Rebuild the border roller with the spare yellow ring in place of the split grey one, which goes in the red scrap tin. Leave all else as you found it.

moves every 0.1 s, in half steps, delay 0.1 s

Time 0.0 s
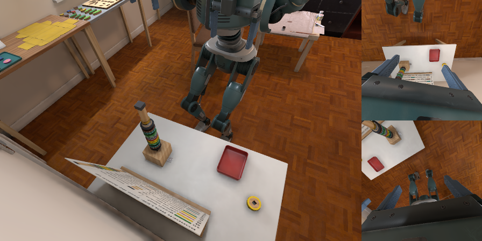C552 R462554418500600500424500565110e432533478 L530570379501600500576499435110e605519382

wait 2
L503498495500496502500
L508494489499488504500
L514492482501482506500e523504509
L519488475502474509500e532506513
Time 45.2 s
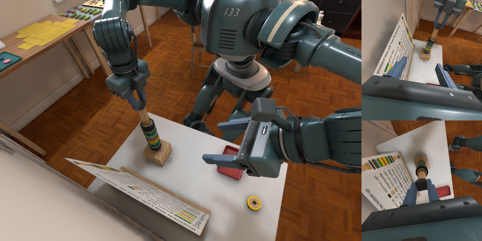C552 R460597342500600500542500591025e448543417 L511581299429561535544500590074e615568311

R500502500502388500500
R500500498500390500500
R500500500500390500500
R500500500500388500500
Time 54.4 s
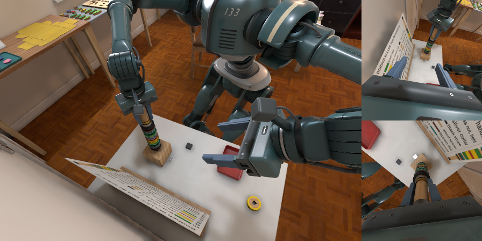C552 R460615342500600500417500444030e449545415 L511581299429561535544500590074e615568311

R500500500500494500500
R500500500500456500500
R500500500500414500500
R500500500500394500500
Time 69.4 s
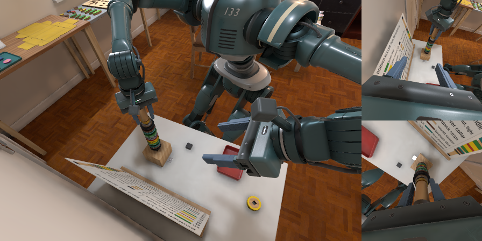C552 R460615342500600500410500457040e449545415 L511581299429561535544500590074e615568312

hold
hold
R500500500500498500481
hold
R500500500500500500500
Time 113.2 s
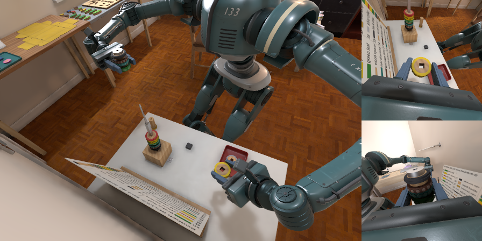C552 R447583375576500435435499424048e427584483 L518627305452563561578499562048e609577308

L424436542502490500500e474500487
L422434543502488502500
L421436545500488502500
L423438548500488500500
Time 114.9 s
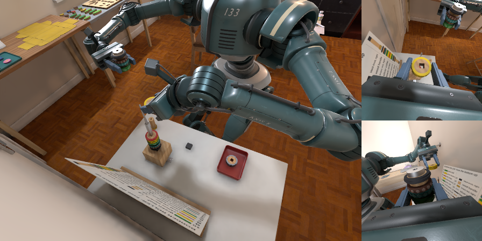C552 R447583375576500435435500424048e427584483 L471588335434561544555500583048e578577299

L491500506500498500500
L479502514
L460504527500498500500
L446506534
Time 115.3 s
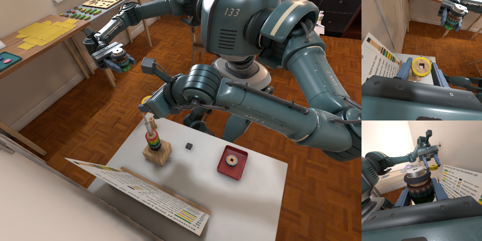C552 R447583375576500435435499424048e427584483 L468588337434561543555500584048e575577299

L449512532502498500500
L460516525
L479526514500498502500
L491532504e502506500
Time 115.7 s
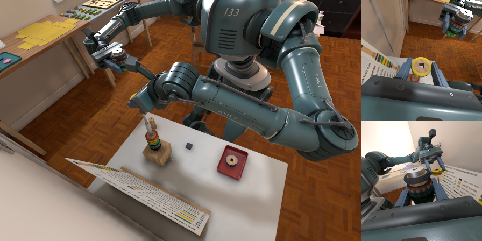C552 R447583375576500435435500424048e427584483 L458591343433561543554500584048e564579300

L500530502
L502522500
hold
L500504498
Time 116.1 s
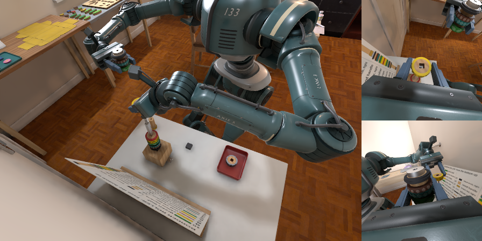C552 R447583375576500435435499424048e427584483 L458597343433561542553500585048e565581300

hold
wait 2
L500508500
L500522500
L498542500
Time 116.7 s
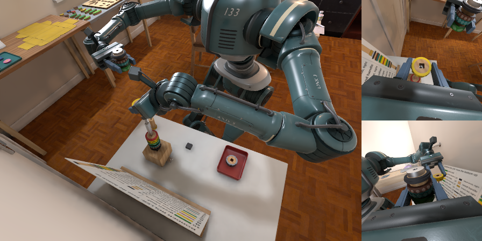C552 R447583375576500435435499424048e427584483 L458597343433561542553500585048e565581300

L498556500
L498562500
L500560500
L500546500
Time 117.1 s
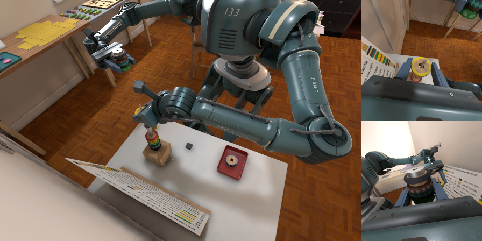C552 R447583375576500435435500424048e427584483 L458608343433561542554500584048e566586301

L500530500
L500514500
hold
hold
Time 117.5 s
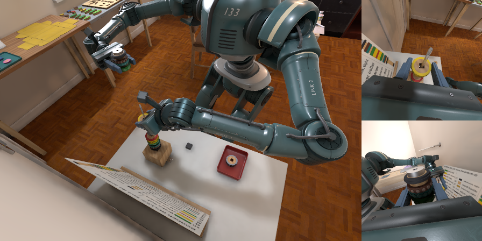C552 R447583375576500435435499424048e427584483 L458615343433561542554500584048e567589301

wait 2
L502504500
L502506500
L502510500
L500512500
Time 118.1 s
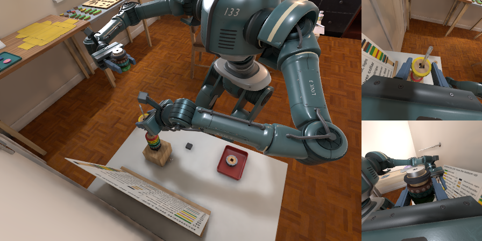C552 R447583375576500435435499424048e427584483 L458616343433561542554500584048e567589301

L500512500
L500512500
hold
L500504500
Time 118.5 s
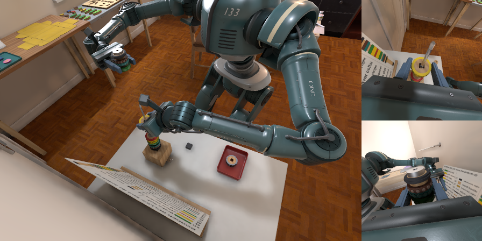C552 R447583375576500435435499424048e427584483 L458618343433561542553500585048e567590302

hold
hold
L500512500
L500528500
L500544500
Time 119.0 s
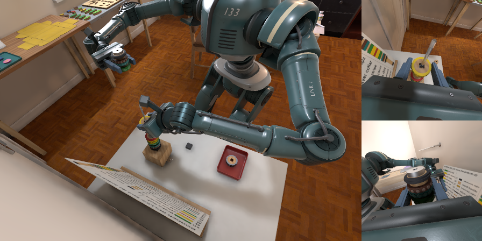C552 R447583375576500435435499424048e427584483 L458620343433561542554500584048e567591302

L500552500
L500556500e503516505
L500554500
L500540500
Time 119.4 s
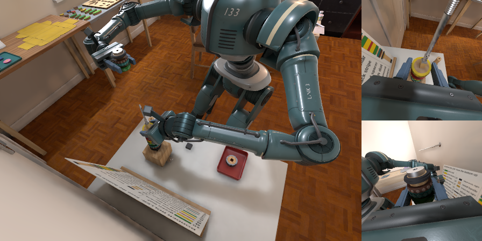C552 R447583375576500435435500424048e427584483 L458630343433561542554500584048e568595303

L500526500
L500512500
hold
hold
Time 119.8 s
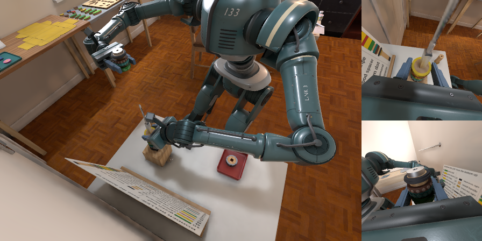C552 R447583375576500435435499424048e427584483 L458636343433560542554500584048e568597304

L500502500500500498526
hold
L500500500
L502496498
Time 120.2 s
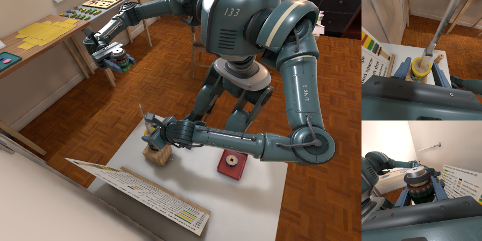C552 R447583375576500435435499424048e427584483 L458637343433561543554500584059e567597304

R503500495 L507492495
R507500485 L514488491
R514500470 L526476483
R521502455 L538468475
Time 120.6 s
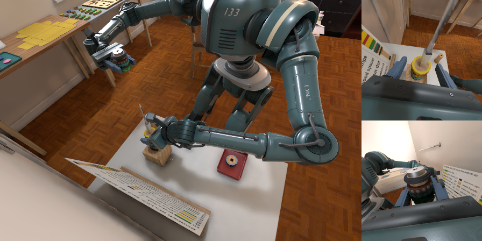C552 R448583374576500435435500424048e427584482 L460635342433561542553500585074e569596303

R528502442 L542468466
R532502431 L539476457
R535504426 L536486442
R536504424 L535498429500500500500
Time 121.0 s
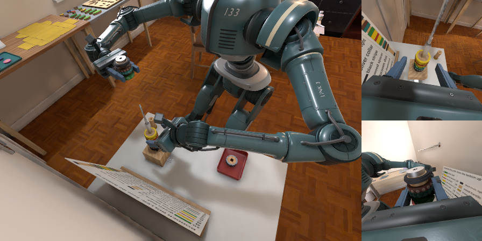C552 R453583362576500435435499424049e426585471 L468629335433561542553500585074e579592302

R536504424 L531500427
R535502427 L527500436
R531502437 L519500455
R525506448 L512500472
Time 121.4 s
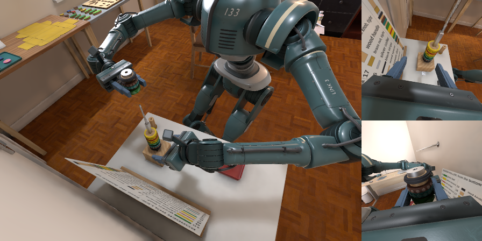C552 R461584346576500435435500424048e427587456 L475628321433561542553500585074e586590303

R516514462 L505500487
R511522478
R506524491
R502520498
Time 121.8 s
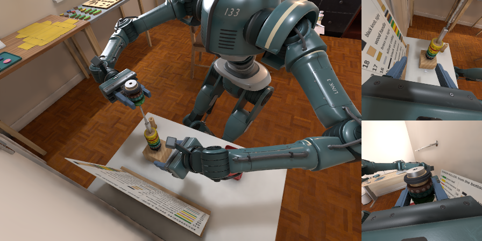C552 R465587337576500435435500424048e429588448 L476628317433561542553500585074e587590303

L500500500
R500502500
R500500500
hold
hold
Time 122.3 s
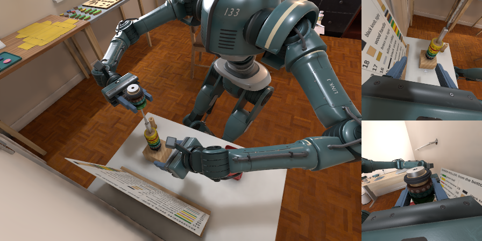C552 R465589337576500435435500424048e429589448 L476628317433561542553500585074e587590303

R500506502
R497512504
R498520502
R500526500
R502534500
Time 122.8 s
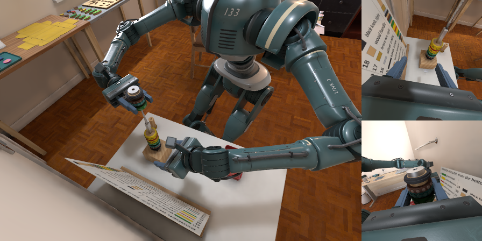C552 R465592337576500435435500424048e430591448 L476628317433561542553500585074e587590303

R500540500
R500544500
R500542500
R500542500
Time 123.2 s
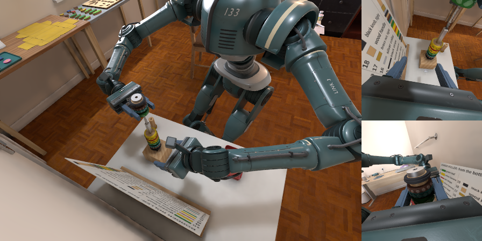C552 R465600337576500435435500424048e431595448 L476628317433561542553500585074e587590303

R500542500
R500544500
R500540500
R500536502
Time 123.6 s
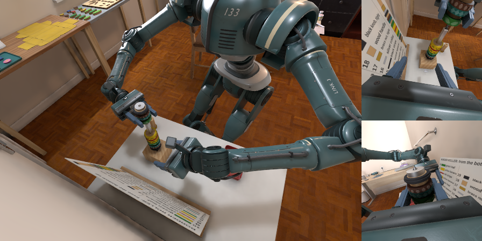C552 R465609337576500435435500424048e433600447 L476628317433561542553500585074e587590303

R502528500
R500522500
R500516500
hold
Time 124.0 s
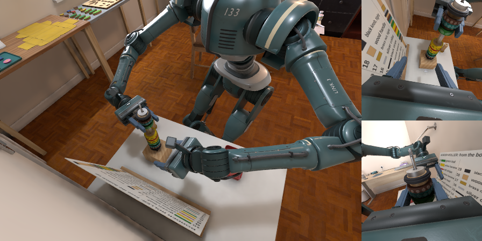C552 R465616337576500435435500424048e435603446 L476628317433561542553500585074e587590303

R500502500
hold
hold
R500506500
R500514500
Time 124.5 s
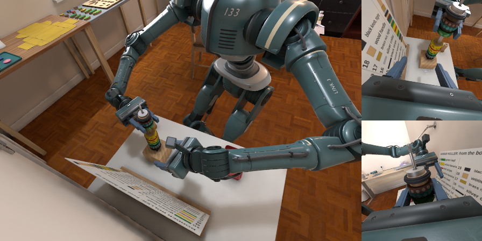C552 R465617337576500435435500424048e435603446 L476628317433561542553500585074e587590303

R500524500
R500528500
R500532500
R500532500
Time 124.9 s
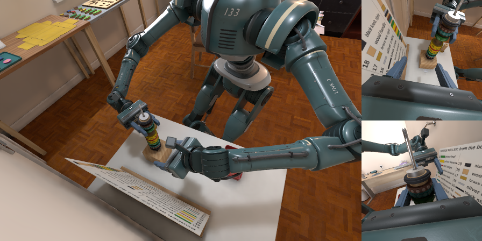C552 R465622337576500435435500424048e437605445 L476628317433561542553500585074e587590303

R500532502
R500528502
R500522500
R500516500
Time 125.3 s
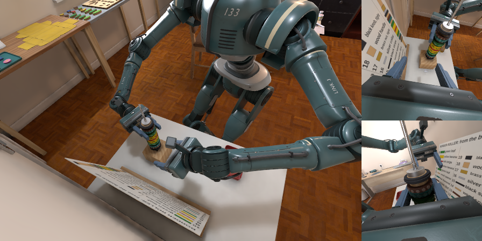C552 R465628337576500435435500424048e439608444 L476628317433561542553500585074e587590303

hold
hold
hold
R498506502502500500526
R498500502
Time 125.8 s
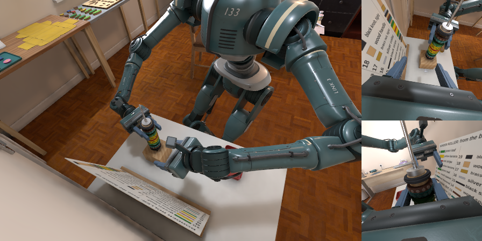C552 R465629337576500435435500424048e439608444 L476628317433561542553500585074e587590303

R500496500500500500500
R500494500
R490500508
R480502516
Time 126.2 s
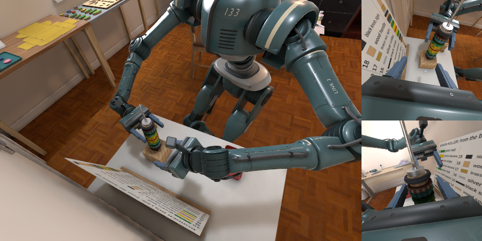C552 R465628337576500435435500424074e439608444 L476628317433561542553500585074e587590303

R465504530
R453506540500500502500
R452508543498500508500
R461508539495498515500
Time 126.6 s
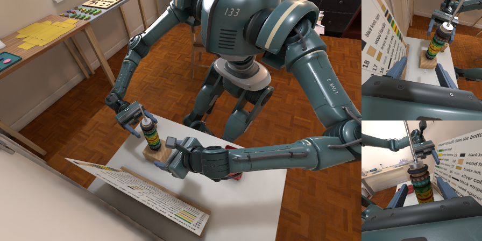C552 R457629344575501434434499425074e437607448 L476628317433561542553500585074e587590303

R474510529492496531500
R483514525486494548500e479468524
R488516528483490564500
R489520533481484576500
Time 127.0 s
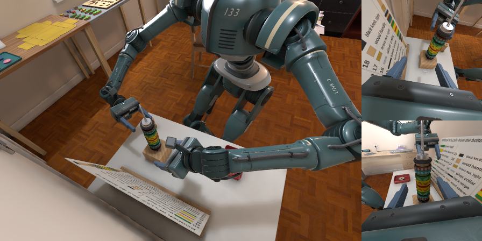C552 R452632351575517436440475424074e433603454 L476628317433561542553500585074e587590303

R491524537480478578500
R492524539481474576500
R496524540483468572500
R498524538488464569500
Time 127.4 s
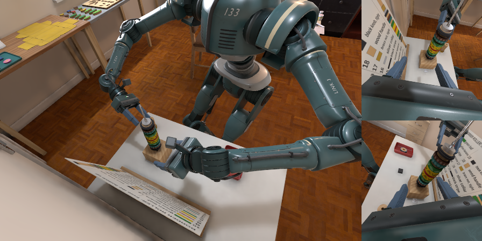C552 R450637358566549443478440423074e429594461 L476628317433561542553500585074e587590303

R498526538491460565500
R498526538492458562500
R500528539494454560500
R501528537498450559500
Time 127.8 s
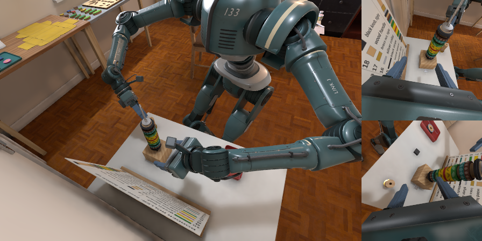C552 R450643367551574456532436430074e426587464 L476628317433561542553500585074e587590303

R501530535501446555500
R501532535503442554500
R499534535510436553500
R498534532514434552500e500472457
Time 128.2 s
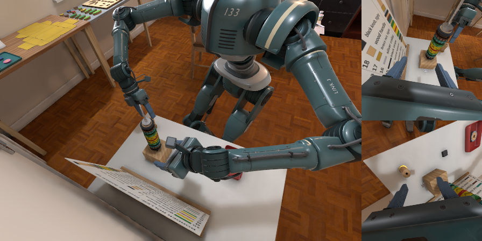C552 R450649375531592474579460454074e425581462 L476628317433561542553500585074e587590303

R496538528517432546500e505476446
R495536524520434541500e507480444
R495528515518450530500
R498518510513468519500
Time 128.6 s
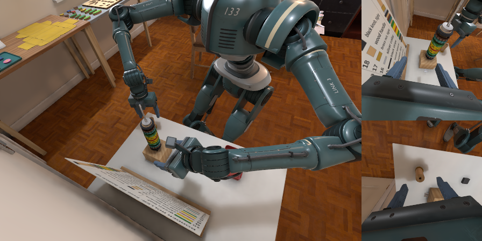C552 R449657380506600496600494496074e426576451 L476628317433561542553500585074e587589303

R499508504506484509500
hold
hold
hold
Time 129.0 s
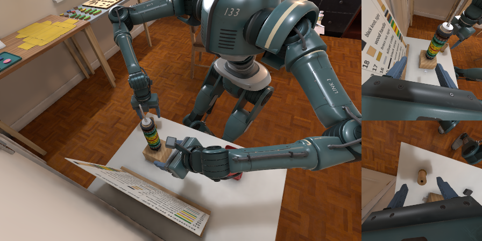C552 R449659381499600500600501507074e427575447 L476628317433561542553500585074e587590303

hold
R500512500500500500469
R500528500
R500548500500500498500
R500562500
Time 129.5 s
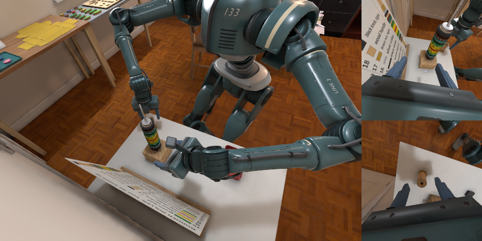C552 R449663381500600500600500507060e427577446 L476628317433561542553500585074e587590303

R502568500
R502564500
R502550500
R500532500
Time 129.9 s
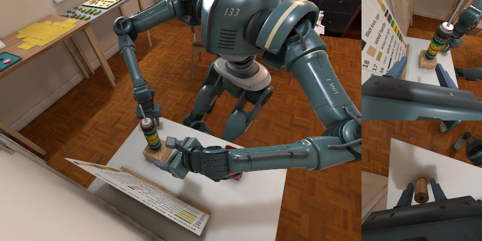C552 R449677381500600500600500507043e429585444 L476628317433561542553500585074e587590303

R500514500
hold
hold
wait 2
R498500498500500500478
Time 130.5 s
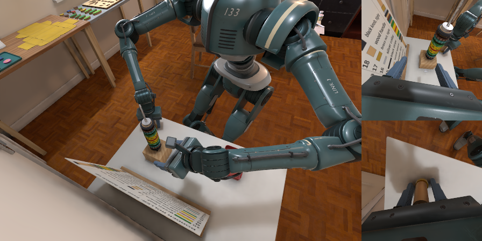C552 R449680381500600500600500507043e430587443 L476628317433561542553500585074e587590303

R498498498
hold
hold
hold
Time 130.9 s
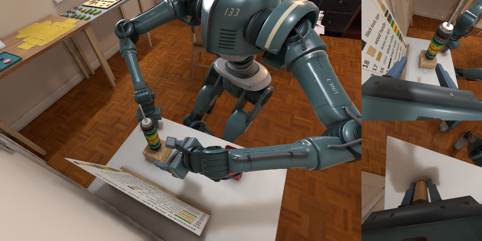C552 R449679381500600500600500507030e430587443 L476628317433561542553500585074e587590303

hold
R500492500
R498482500
R498468498500498500500
R496456497500494500500
R489442494500480500500
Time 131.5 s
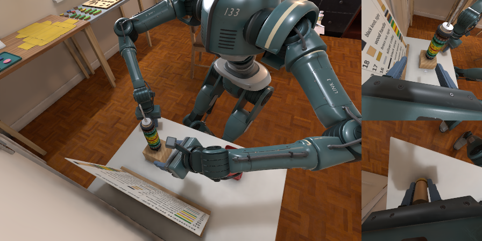C552 R449676380500600500600500507030e429585444 L476628317433561542553500585074e587590303

R480430490500466498500
R470414486500452498500
R468406485502444500500e493440503
R470400486500440500500 Le500494498
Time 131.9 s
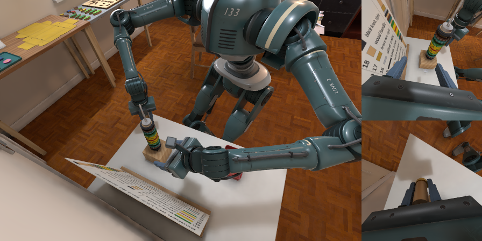C552 R445661379501600500595499531030e427577446 L476628317433561542553500585074e587590303

R475396485500440500500
R478392485500438500500
R484396487502436500500
R489396485500434500500
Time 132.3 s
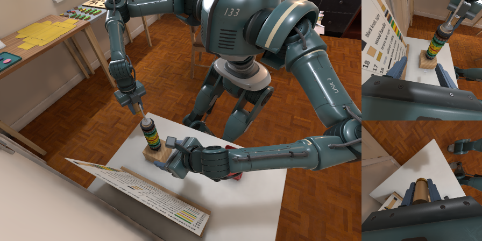C552 R439639376500600500572500569030e427564447 L476628317433561542553500585074e587589303

R495394485500430500500
R502394482500428500500
R507396475502424500500
R515400466502420500500
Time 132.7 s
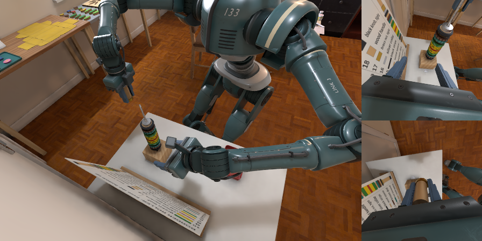C552 R438616372500600499529501596030e428555447 L476628317433561542553500585074e587589303

R523406458500416498500
R533420449500416500500
R539436440500418500500
R540456435500424500500
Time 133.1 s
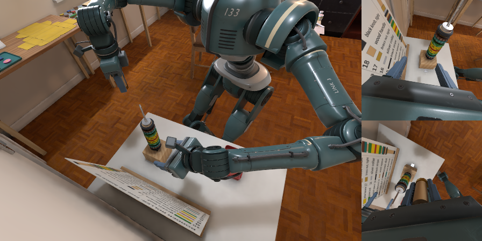C552 R443596364500600500469500595030e433548438 L476628317433561542553500585074e587589303

R540472435500432500500
R537488438500444500500
R535498440500452500500
R532504443498458500500
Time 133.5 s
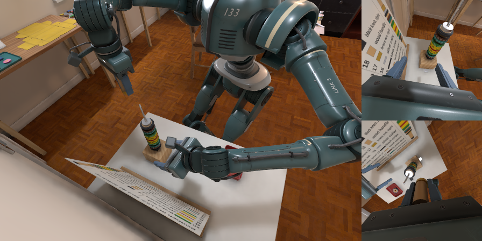C552 R451589350500600501427500568030e442547423 L476628317433561542553500585074e587589303

R529506449498464502500
R520506461500474502500
R513504476500484500500
R506502489
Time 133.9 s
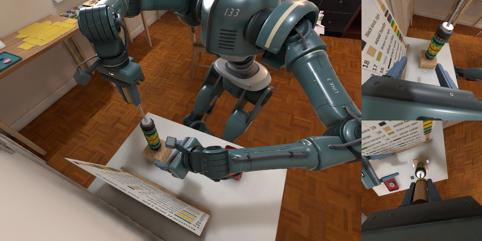C552 R457590339500600501411500547030e450548413 L476628317433561542553500585074e587589303

hold
hold
hold
hold
R503502507
